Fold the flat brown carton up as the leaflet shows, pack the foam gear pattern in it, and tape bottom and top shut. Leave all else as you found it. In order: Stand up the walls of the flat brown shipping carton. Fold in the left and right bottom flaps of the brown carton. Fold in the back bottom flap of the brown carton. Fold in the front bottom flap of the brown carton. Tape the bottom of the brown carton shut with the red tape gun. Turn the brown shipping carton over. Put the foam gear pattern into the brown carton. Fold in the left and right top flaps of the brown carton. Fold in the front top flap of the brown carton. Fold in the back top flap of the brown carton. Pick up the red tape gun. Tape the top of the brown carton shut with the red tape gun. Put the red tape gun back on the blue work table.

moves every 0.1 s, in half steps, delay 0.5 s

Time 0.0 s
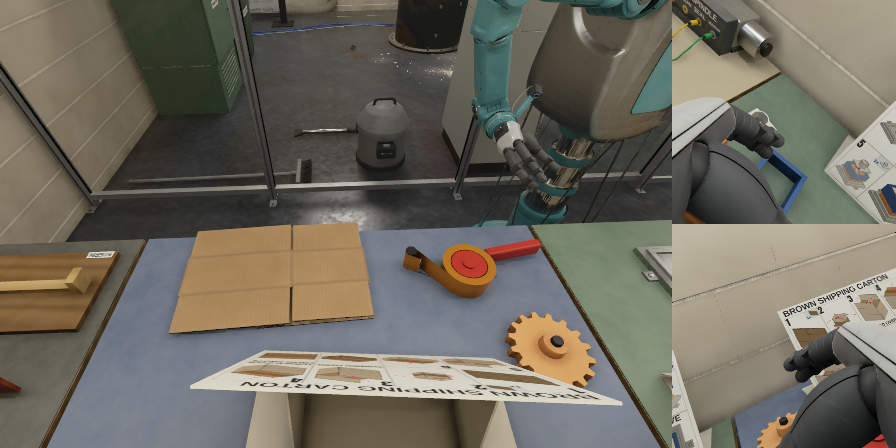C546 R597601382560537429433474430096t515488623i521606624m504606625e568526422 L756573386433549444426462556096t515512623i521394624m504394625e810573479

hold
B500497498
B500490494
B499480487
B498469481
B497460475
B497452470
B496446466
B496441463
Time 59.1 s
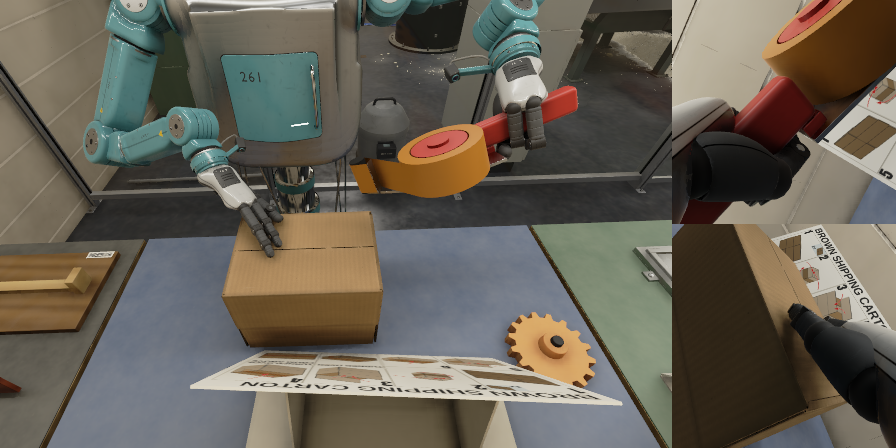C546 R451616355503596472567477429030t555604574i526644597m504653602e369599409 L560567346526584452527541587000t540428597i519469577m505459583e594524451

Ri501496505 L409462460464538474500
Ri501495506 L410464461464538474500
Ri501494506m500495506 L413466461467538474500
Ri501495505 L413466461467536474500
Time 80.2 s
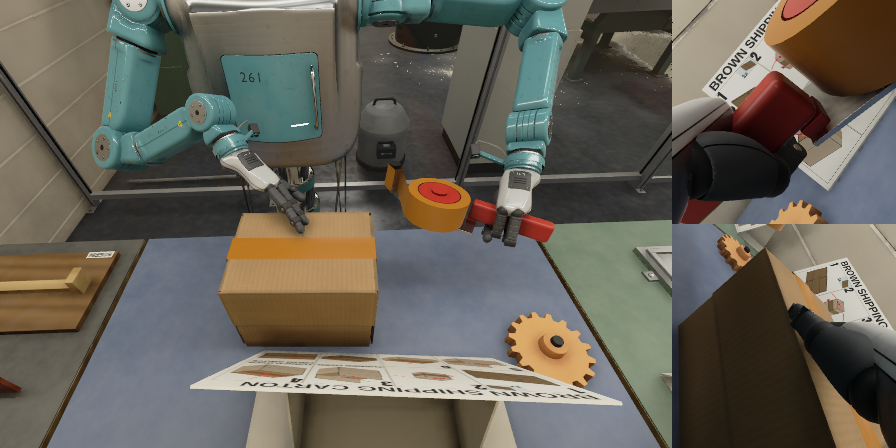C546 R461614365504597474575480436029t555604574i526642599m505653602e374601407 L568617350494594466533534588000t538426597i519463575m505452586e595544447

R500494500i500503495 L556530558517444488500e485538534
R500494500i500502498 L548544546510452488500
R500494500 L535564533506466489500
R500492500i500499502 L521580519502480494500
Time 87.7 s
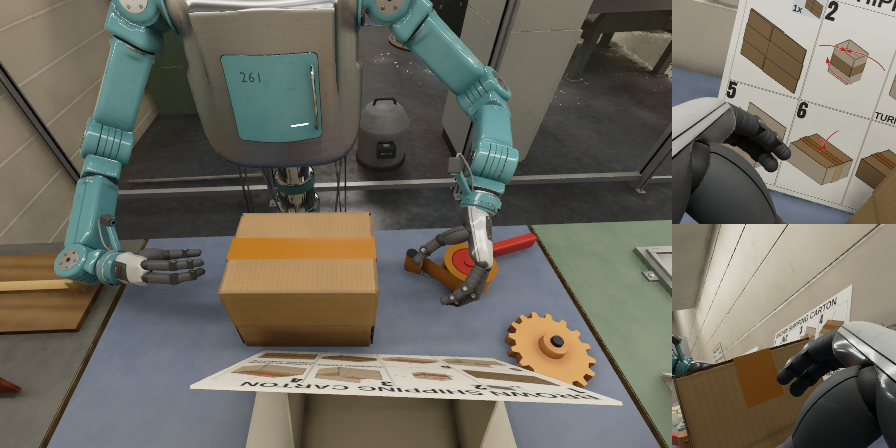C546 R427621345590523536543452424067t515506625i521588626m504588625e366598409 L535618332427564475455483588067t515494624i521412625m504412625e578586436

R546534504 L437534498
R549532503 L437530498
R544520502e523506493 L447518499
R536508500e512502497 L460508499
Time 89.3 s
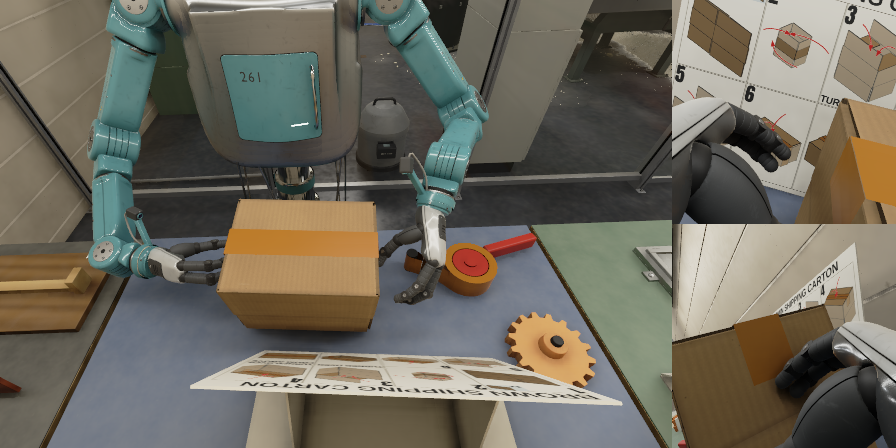C546 R442619348590514541543474414063t515506625i521583625m504586624e366599412 L517618334427564475456484588060t507487623i521412625m504412625e569595435

R514484514554494503500e484484495 L485498516t519512499
R514484514553494501500e490486490 L485500516
R517488511554494500500m500503501e491480482 L484500513t520510499
R517490508554494500500 L486504512t520510499
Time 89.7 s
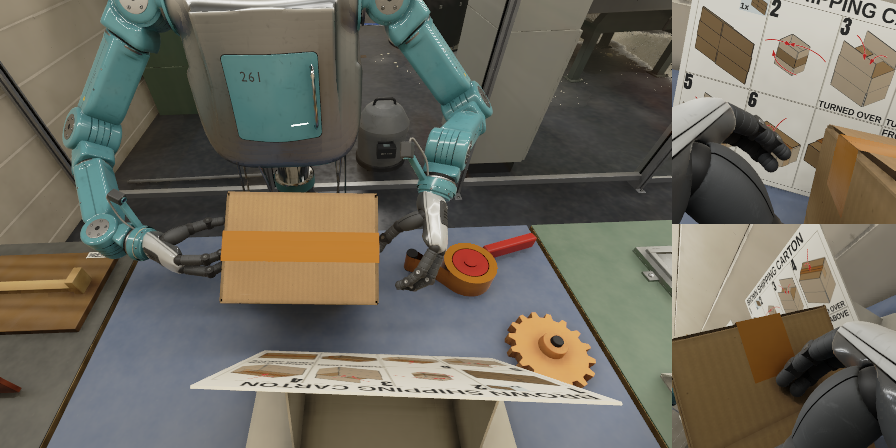C546 R441611351590498543543510410065t515506625i521585625m504587625e356594414 L517614337428564475455483588064t510491624i521412625m504412625e571594437

R516492505555492498500 L484506510t521509499
R518492507555492498500m500502501 L484504510500494503500
R519492505554494500500 L484504510t520508498
R517492504552494499500 L482504509t520508498
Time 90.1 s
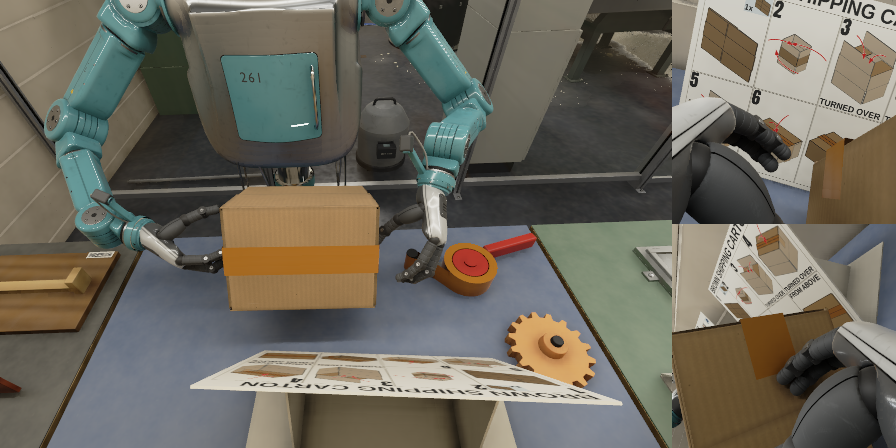C546 R441608352591483539542545421067t515506625i521588625m504589625e351589413 L518613340428565475455484588067t511494624i521412625m504412625e572593439

R519492502554492497500m500502501 L484504507
R520494498557492497500 L482504506
R521492496557494497500 L482504506
R521492496554496497500 L483502505500496503500t515510499
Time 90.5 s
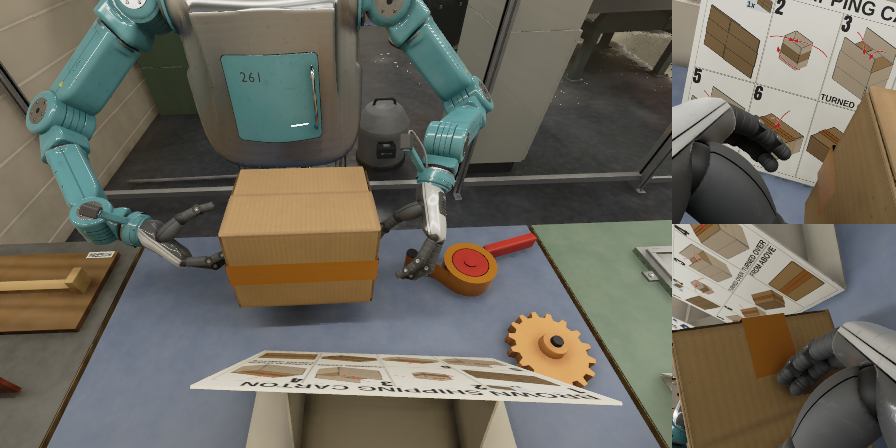C546 R441607351591472531541570441068t515506625i521588625m504589625e348583409 L518614342428565475455484588068t514495624i521412625m504412625e572593441

R521494493554496497500m500502501 L483502502
R520496491554496497500i500507500e528512479 L484504497500496503500t514510499
R522498489555496495500m499502501e533518481 L484504495t514510499
R521500486555498495500e533514478 L482502493t514510499
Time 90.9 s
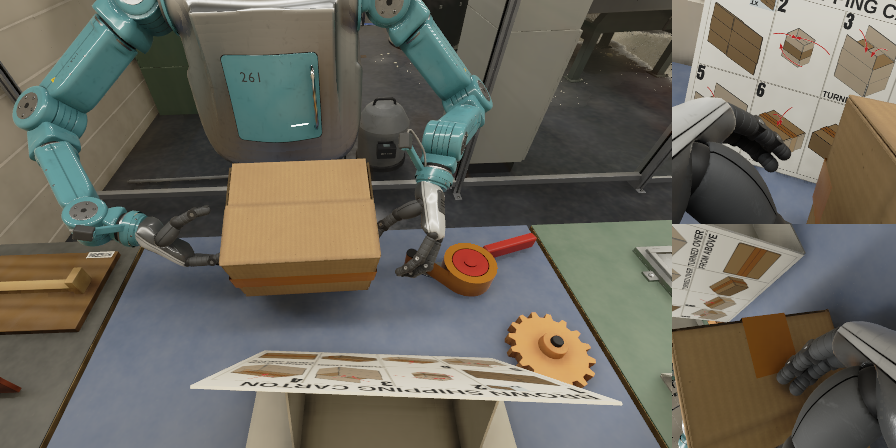C546 R441606349592464516539589478068t515506625i521588625m504589626e348579405 L518614344428565474454484587067t518494624i521412625m504412625e572593443

R521502486554498497500m499502500e535516479 L482504493t514510499
R521506486554498497500e536520480 L484510495t514509499
R521510486555500495500e541524481 L483512492
R520514485555500495500e545522482 L483514492
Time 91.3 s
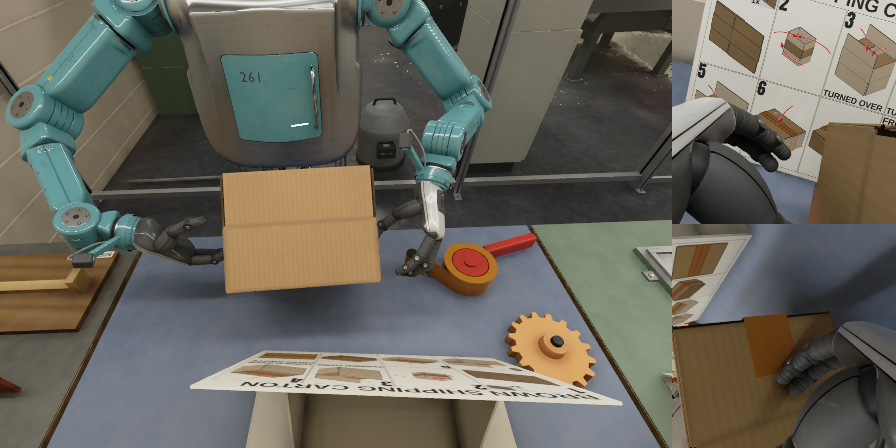C546 R441606346593462502537592514067t515506625i521588625m504588626e350578401 L518615344428564474454483587067t517494624i521412625m504412625e572593443

R521520486554500497500i500507499e552526483 L483520492t514508499
R521528486554500497500m500501500e558530485 L483528492
R520546488548502498500e568534483 L483544492
R520562491539502496500i500507499 L484560495
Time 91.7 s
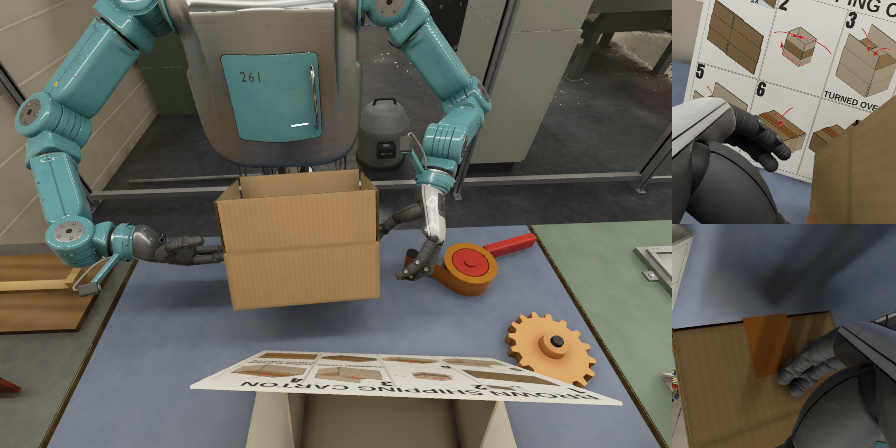C546 R441609341593467487535580548067t515506625i521588626m504588626e356580397 L518616342428564474454483587068t516495624i521412625m504412625e572594442

R519564495522502495500 L484566497
R520558498m501502500 L484564500
R520542501498502496500 L484550500t513507499
R519524502495502496500 L485534503
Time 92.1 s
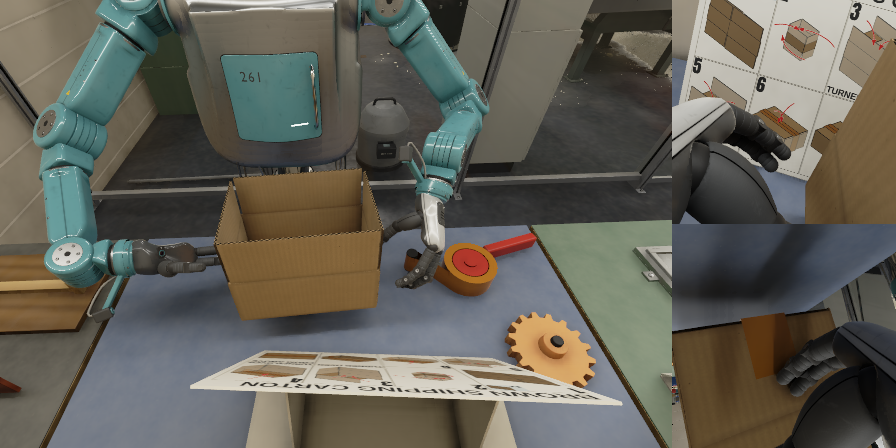C546 R442615337594476476534556575067t515506625i521588625m504588625e365584393 L518619340428564474454483587068t516495624i521412625m504412625e570595441

R519510502495502496500 L483518502
Ri500509500
hold
Lt512507499
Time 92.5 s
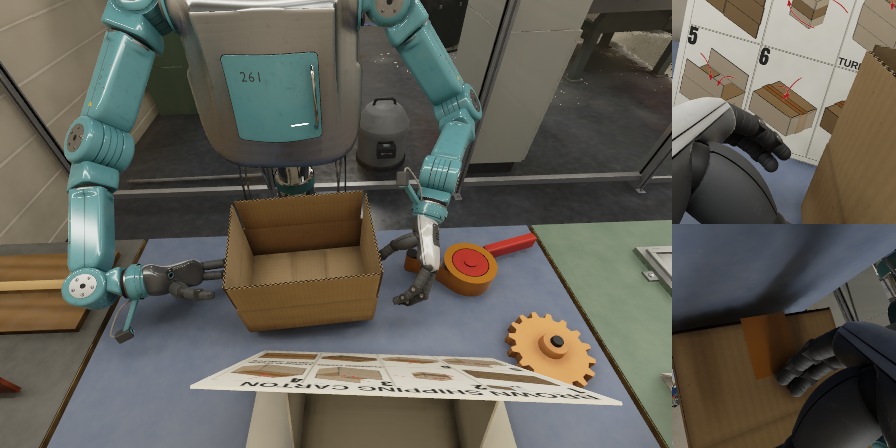C546 R442629336594481472534542584066t515506625i521587625m504587625e379588389 L518632339428564474454483587068t516495624i521412625m504412625e567598442

R516496500t500497499i500513499m500505500 L486504502
R501494498498502496500t500491499i500520498m500512500 L502502501t511507499
R481490498492502494500t500486499i499527495m500520499 L520496503e515488507
R456474503478502495500t500484499i500527492m500520499 L545482508t507505500
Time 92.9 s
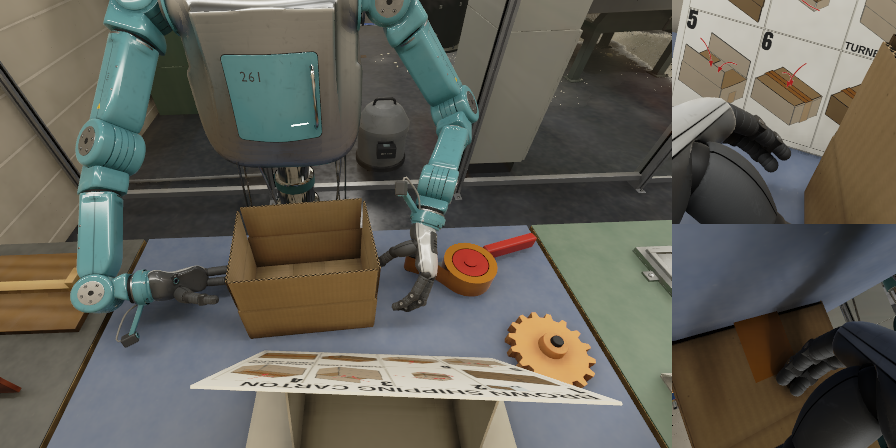C546 R442632336594481472534544583066t515506625i521586625m504588625e384588388 L518636340428564474454483587067t516495624i521412625m504412625e566598442

R438460507461500497500i500510497m500509500 L561468510500498500500t497499501
R441460509445492502500i500496502m500500501 L551464513502506501500t490495501
R457468509434486506500i500491505 L537472512503514503500t490494500
R475478508430480510500i500492503e453478508 L522482510505518504500t493496500
R488488508429476512500e463476504 L511488509506520505500t497498500
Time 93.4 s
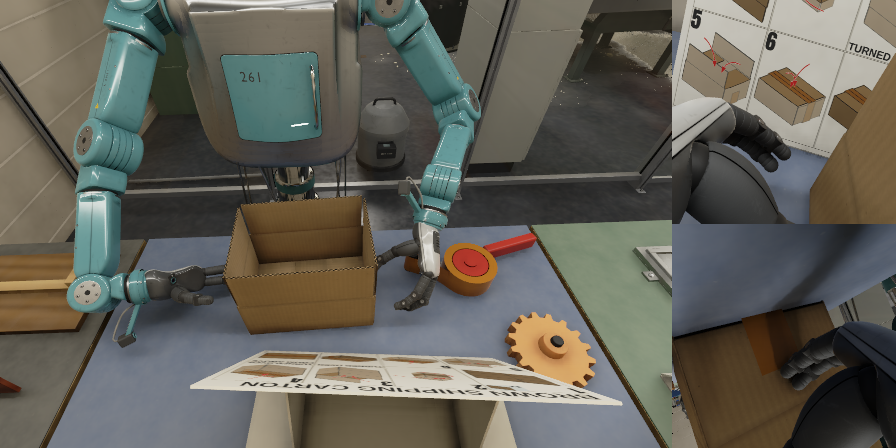C546 R440631336594479473534546582088t515498624i521604624m504599625e382588388 L520636340427563474454483587072t525499624i521412625m504412625e568597443

R491490508428474514500 L504492508506522505500
R491490508428474516500 L504494508506524505500
R494490508428476516500 L502494510507524503500
R495490509428476516500 L502492510507524503500
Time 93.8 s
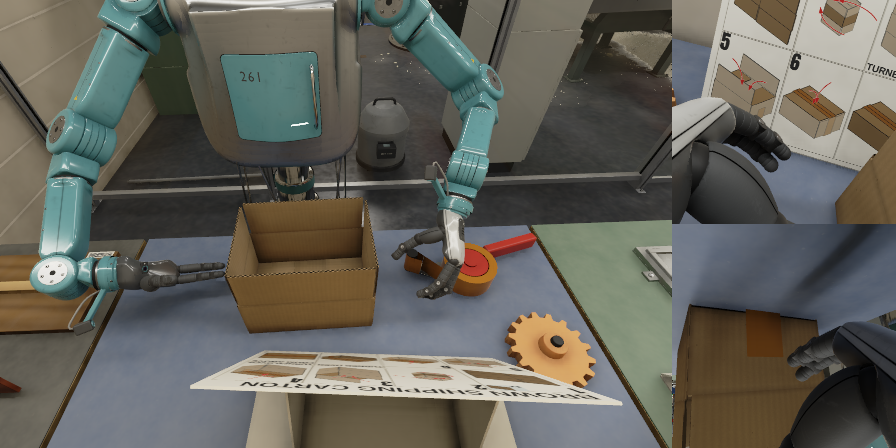C546 R429623338595472488530574560096t515487623i521610622m504607625e366586394 L530629343426563478458481589070t518497624i521412625m504412625e579586444

R494490511428476516500 L501492508506524505500
R493488512428476516500 L501492508506522505500
R493488512429474515500 L500494510506522505500
R494488513429474515500 L502494510506524505500
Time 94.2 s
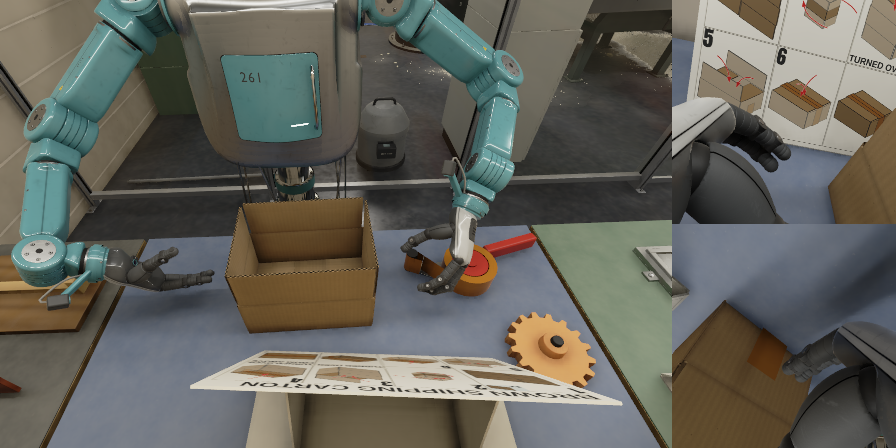C546 R427621341597484519513598516096t515488623i521602625m504607626e358581396 L532627345421561493473476593068t515495624i521412625m504412625e584579440

R497488513429474515500e466480529 L506492505506522502500
R498486512432472512500e470480527 L513492500504516495500
R502482510434466506500 L532492489500508484500
R505476507436458503500 L553492479496500473500
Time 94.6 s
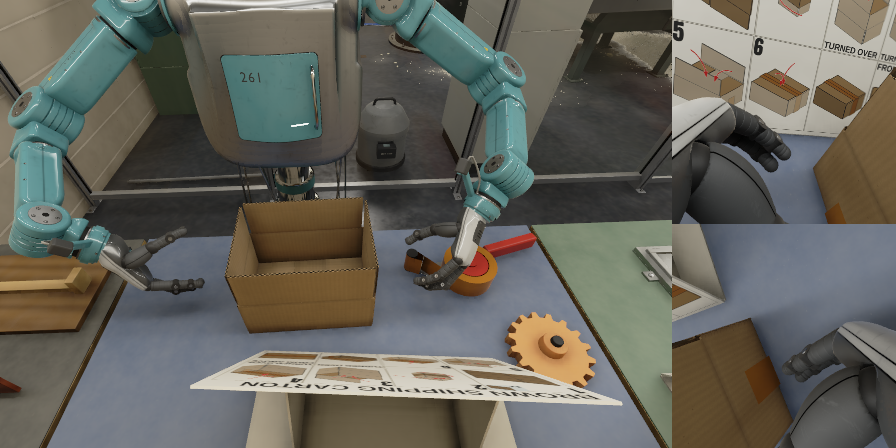C546 R425620344592512538503593464096t515488623i521602625m504607626e350577401 L532625348419558510490471595068t515495624i521412625m504412625e583579437

R505474504438454501500 L566492469489494466500
R506474502439452500500 L570492464487490462500
R507474503439452500500 L570492464489488460500
R509472505439452500500 L570492464489488460500
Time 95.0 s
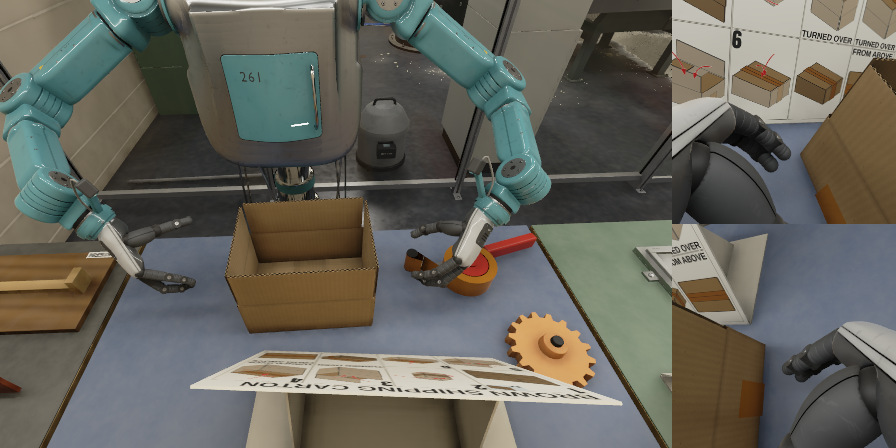C546 R424618347580543541506562422096t515488623i521602625m504607626e342573407 L533624350421557524505467594068t515495624i521412625m504412625e582579432

R509472505439450500500 L570492464487490459500
R506474505439450500500 L572492465487490459500
R506476505439452500500 L570494464489488460500
R506474505439452500500 L570496464489488460500
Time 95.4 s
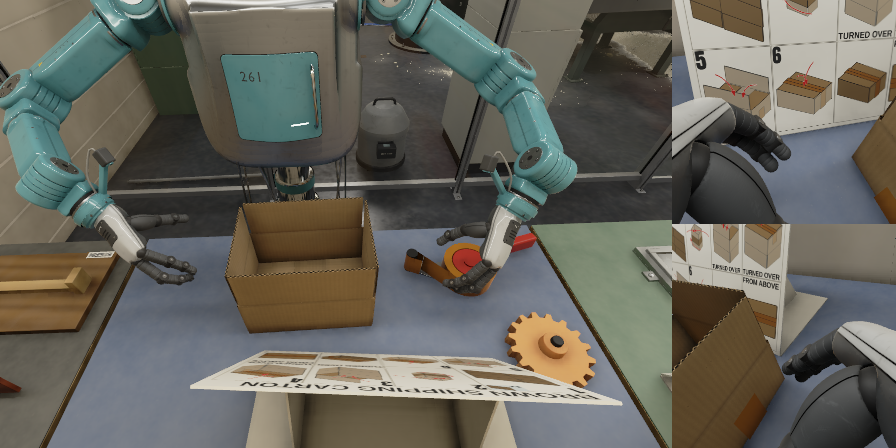C546 R424614348566564539535520408096t515488623i521602625m504607626e341573410 L547623343436575518495473596068t515495624i521412625m504412625e584574430

R508474506438450501500 L568494463487490459500
R505476507440452501500e508504491 L567496464487490462500
R503480505446458500500 L559496468489490466500
R502484504456464501500 L548498475491492470500
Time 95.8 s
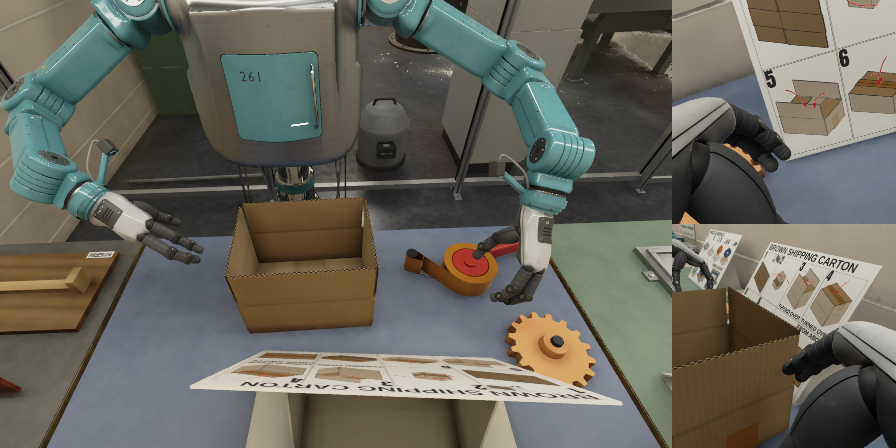C546 R426608349554580528566481427096t515488623i521602625m504607626e342575410 L563622335461592506481485597068t515495624i521412625m504412625e586570428

R503492503476478501500 L527500486494496482500
L509500495
R500500500500500500500
hold
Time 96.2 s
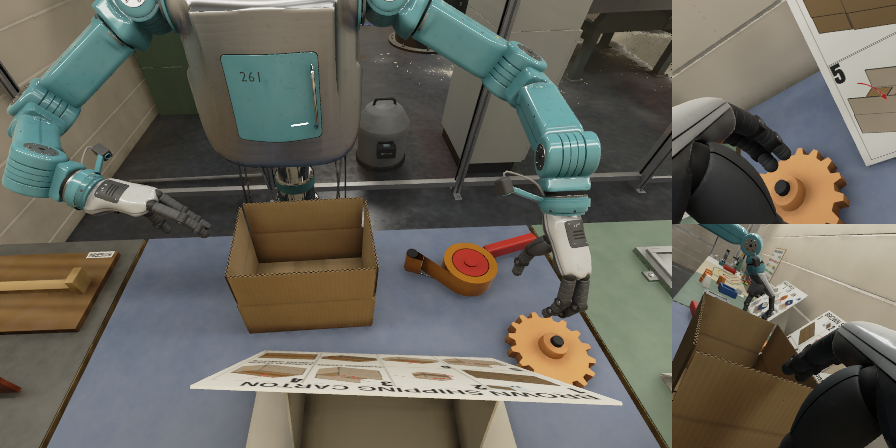C546 R427603349547588507585457469096t515488623i521602625m504607626e344577409 L580621327489599496471501596068t515495624i521412625m504412625e585570425

hold
hold
hold
hold
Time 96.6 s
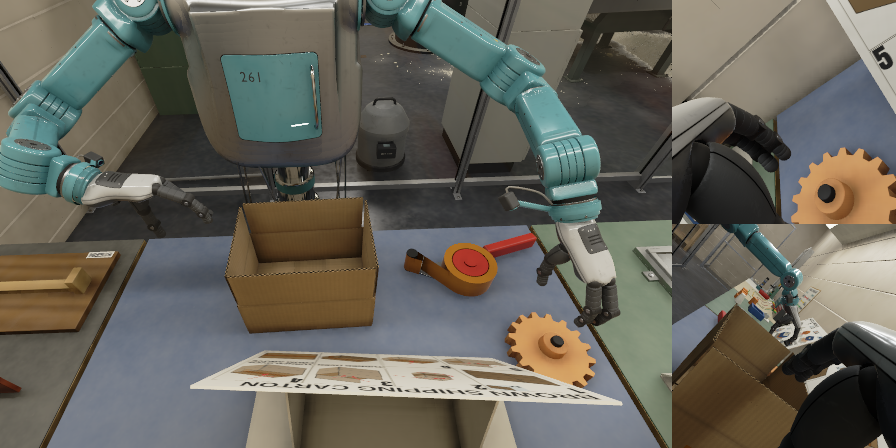C546 R427601349546588497588453494096t515488623i521602625m504607626e345578408 L587621323503600491468509594068t515495624i521412625m504412625e584571423

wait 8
L504526488t500497500i500503500m500502500
L508554473500498500500t500495500i500506500m500505500
L511572468t500495500
R500500500 L509574469t500495500i500505500m500505500
L506566477m500501500
L504556485t500485499i500509500m500505500
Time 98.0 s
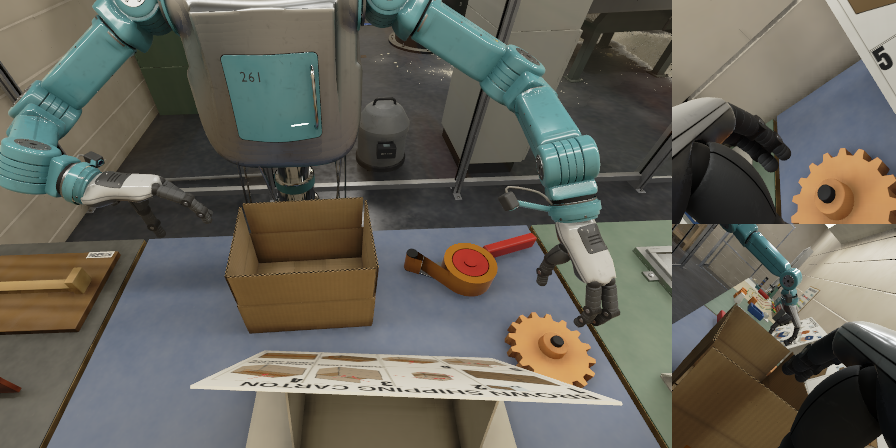C546 R427601349547588497588453493096t515488623i521602625m504607626e345578408 L587621323503600491468509594068t515495624i521412625m504412625e584571423

L503544493t500498500i500502500m500501500
L501534496t500488498i500508499m500506499
L500518497t500505500i500496500m500499500
L500510500501498498500t500505500m500499500
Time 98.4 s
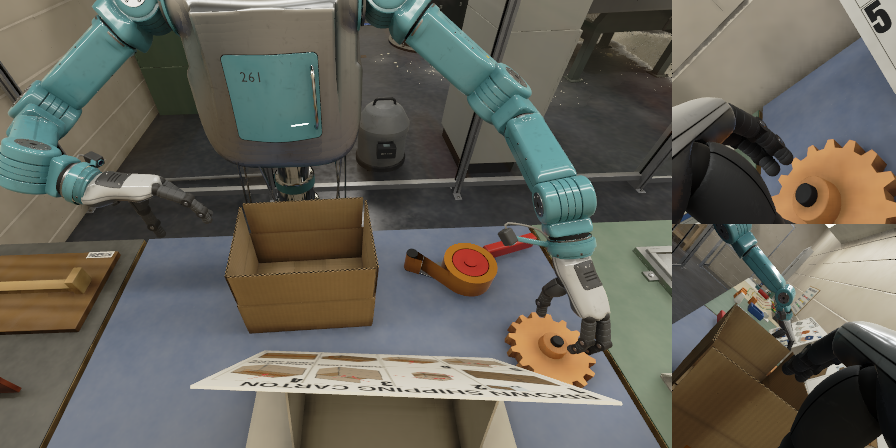C546 R427601349547588497588453493096t515488623i521602625m504607626e345578408 L589636317502600492467509594056t515489624i521418625m504418625e577577416

Lt500507501
Lt500507501
Lt500507501
hold
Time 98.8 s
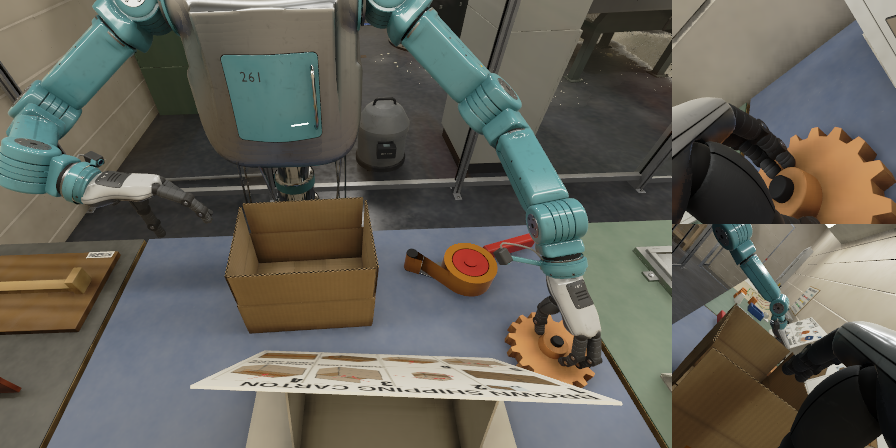C546 R427601349547588497588453493096t515488623i521602625m504607626e345578408 L589644315503600491467509594043t515482624i521425625m504422625e572580412

Lt501508501
hold
Lt501509501
hold
hold
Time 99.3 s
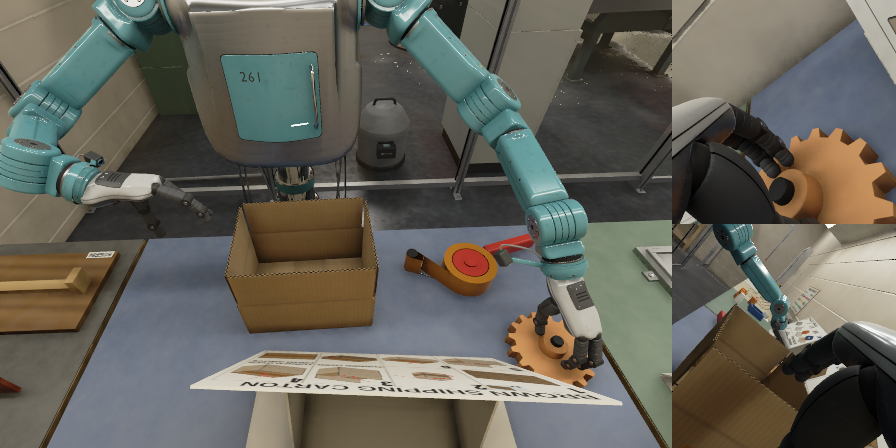C546 R427601349547588497588453493096t515488623i521602625m504607626e345578408 L590644314503600492467509594049t515484624i521420625m504420625e571580411

Lt501508500
Lt501508500
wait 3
Lt500507500
hold
Lt500501500i500503500m500502500
Lt500496500i500505500m500505500
hold
Lt500495500i500505500m500504500
Li500505500m500504500
Lt500495500i500505500m500504500
Li500505500m500504500
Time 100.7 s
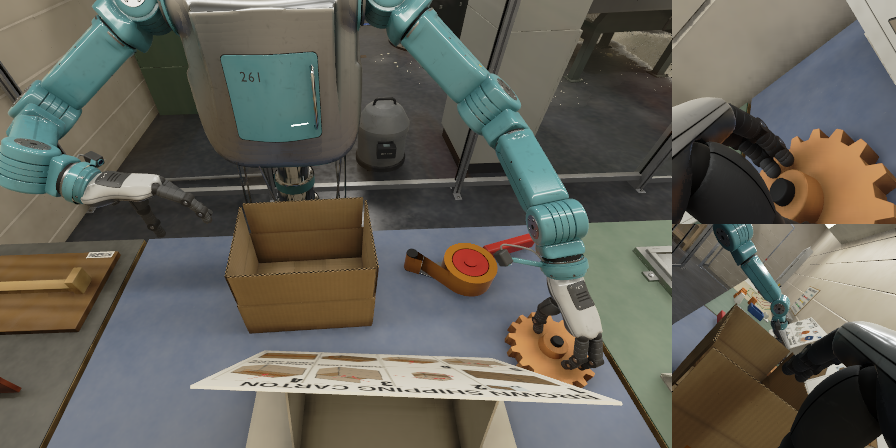C546 R427601349547588497588453493096t515488623i521602625m504607626e345578408 L590644314503600492467509594053t515488624i521420625m504420625e571580411

Lt500495500i500499500m500499500
Lt500494500i500499500m500499500
hold
Lt500494500
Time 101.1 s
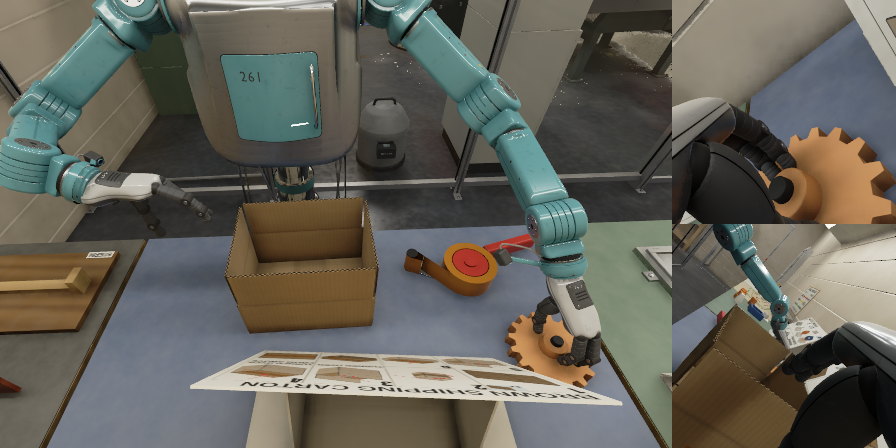C546 R427601350547588497588453493096t515488623i521602625m504607626e345578408 L589644315503600492467508594044t515485624i521426625m504426625e571580411

Lt500493500
hold
hold
Lt500493500
hold
Lt500493499
Lt500492499
hold
L502510501
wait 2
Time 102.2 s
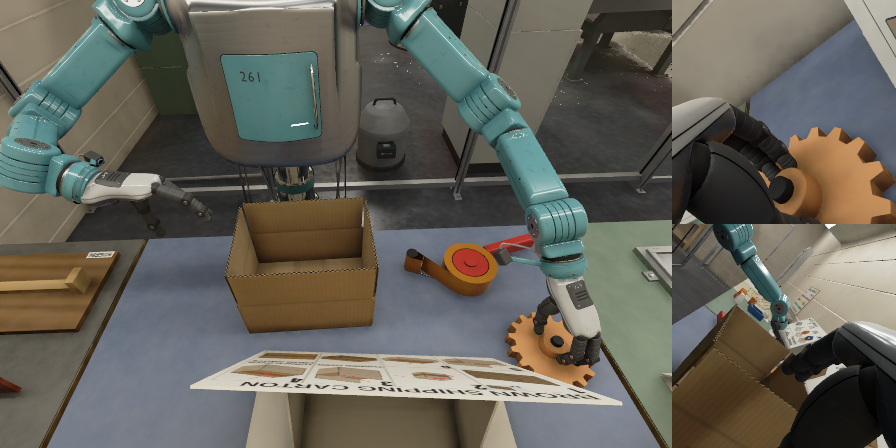C546 R427601350547588497588453493096t515488623i521602625m504607626e345578408 L589644315503600492467508594040t515482625i521427626m504426625e571580411

Lt500496500i500503500m500501500
Lt501490498i500507498m500503499
Lt501484497i500510498m500505499
Lt501483496i499510498
Lm500505499
Li499510498
Lt501484497
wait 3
L500488503500502500500
L498464506500504500500
L490432515497512500500t501487497i500508498e542470534
L476414530500520500500t501490498i500507499m500504499
L468404543500528500500t501488498
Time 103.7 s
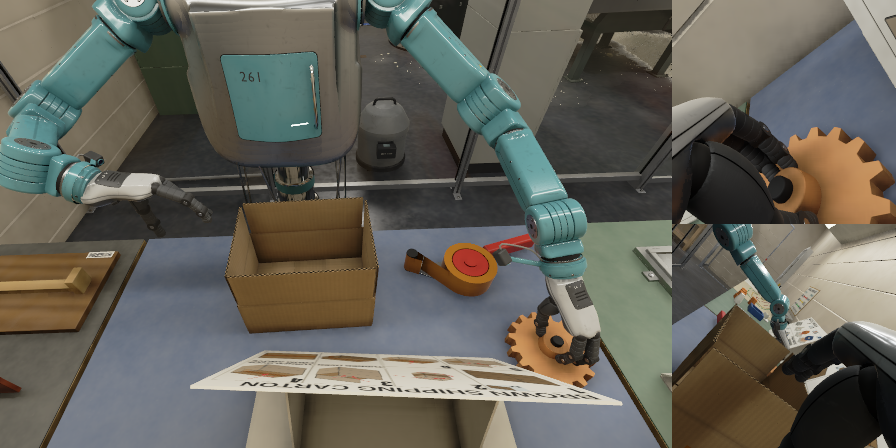C546 R427601350547588497588453493096t515488623i521602625m504607626e345578408 L589644315503600492467509594035t515478624i521429625m504427625e571580411

L463398550500534500500t501486497i499509498m500505499
L460398553502536501500t501485497i499510498
L459396551502536501500
L460398550502536501500
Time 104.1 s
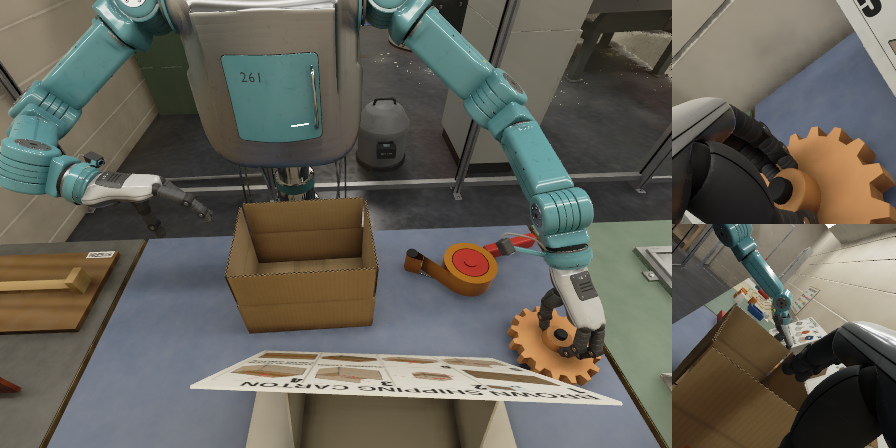C546 R427601349547588497588453493096t515488623i521602625m504607626e345578408 L588636316503600491471509595034t515477624i521429625m504427625e576577415

L457400547502538501500
L442416543502540501500
L427436536500542503500
L407464526502544501500
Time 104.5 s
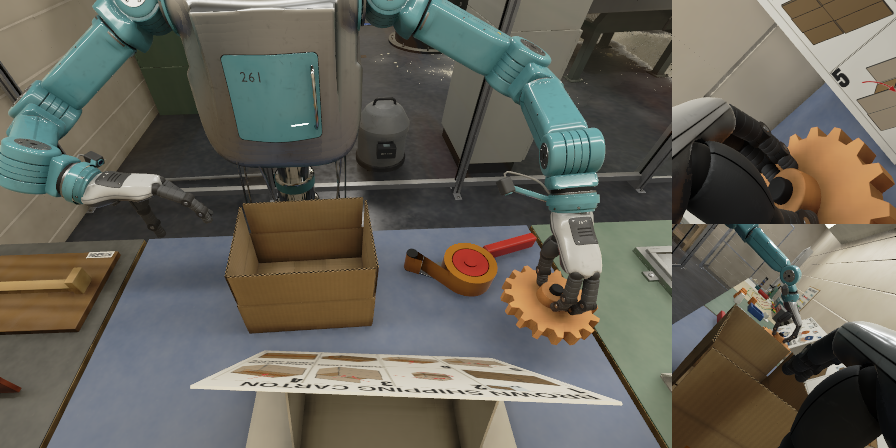C546 R427601349547588497588453493096t515488623i521602625m504607626e345578408 L581615326502600491493509599034t515477624i521429625m504427625e587566427

L391484515502546501500
L382494510502548501500
L380498512502548501500
L380498512502548501500
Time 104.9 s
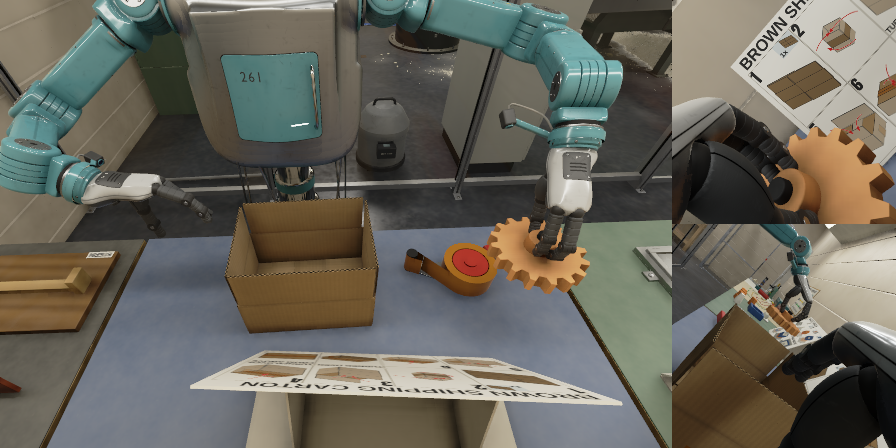C546 R427601349547588497588453493096t515488623i521602625m504607626e345578408 L571595336499600491521509597034t515477624i521429625m504427625e593553434

L380498512500548500500e466530437
L380498512499548502500e460530435
L382498510500548503500e451532430
L382498510502546501500
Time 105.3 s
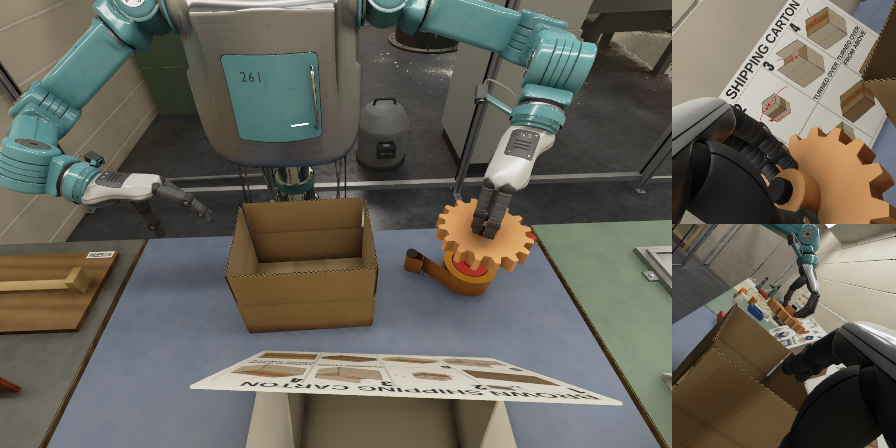C546 R427601349547588497588453493096t515488623i521602625m504607626e345578408 L548590340496600492552509585034t515477624i521429625m504427625e591557429

L382498510500546500500t500485496m501506498
L380498512500548500500
L382498513500546500500
L389504511500544500500
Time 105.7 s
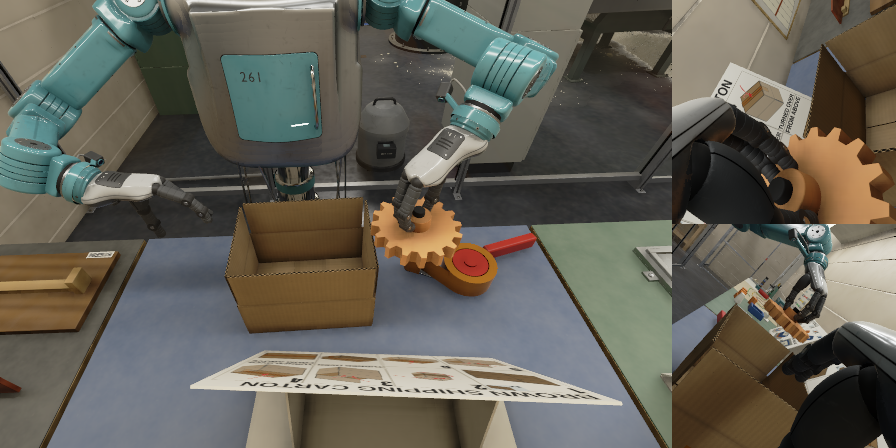C546 R427601349547588497588453493096t515488623i521602625m504607626e345578408 L522590343494600494579509561034t515477624i521429625m504427625e583565416

L400516509500540500500
L428546506499528502500
L459574503499516502500
L485588503
